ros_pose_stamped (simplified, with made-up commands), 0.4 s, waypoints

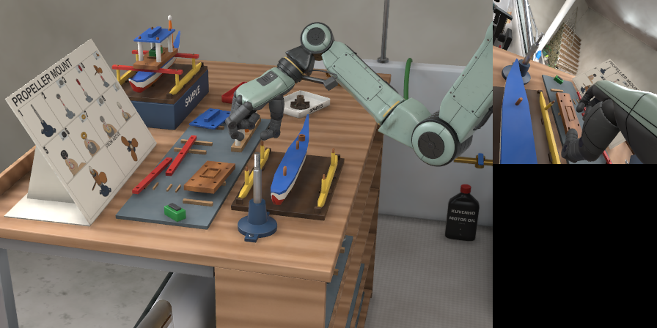R 658 19 99, 21 8 -97, 57 80 19, 25, tips 22 26 129, 22 87 130, 8 53 90, -13 48 80. Base. Camera -31 1499 804, 39 -82 -42, -91 -42 -1
pose: {position: {x: 0.6577, y: 0.0188, z: 0.0991}, orientation: {x: 0.310, y: 0.944, z: 0.072, w: 0.088}}
gripper: {position: 0.0253}
thumb: {thumb_x: 0.0220, thumb_y: 0.0256, thumb_z: 0.1286}
index: {index_x: 0.0221, index_y: 0.0874, index_z: 0.1303}
middle: {middle_x: 0.0080, middle_y: 0.0525, middle_z: 0.0896}
ring: {ring_x: -0.0133, ring_y: 0.0483, ring_z: 0.0797}
base: {forward: 0.0000, left: 0.0000, turn_left: 0.000}

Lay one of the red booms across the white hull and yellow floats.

pose: {position: {x: 0.7252, y: 0.0063, z: 0.0925}, orientation: {x: 0.430, y: 0.899, z: 0.081, w: 0.025}}
gripper: {position: 0.0215}
thumb: {thumb_x: 0.0227, thumb_y: 0.0279, thumb_z: 0.1285}
index: {index_x: 0.0225, index_y: 0.0838, index_z: 0.1299}
middle: {middle_x: 0.0080, middle_y: 0.0525, middle_z: 0.0884}
ring: {ring_x: -0.0133, ring_y: 0.0483, ring_z: 0.0786}
base: {forward: -0.0002, left: 0.0000, turn_left: 0.000}
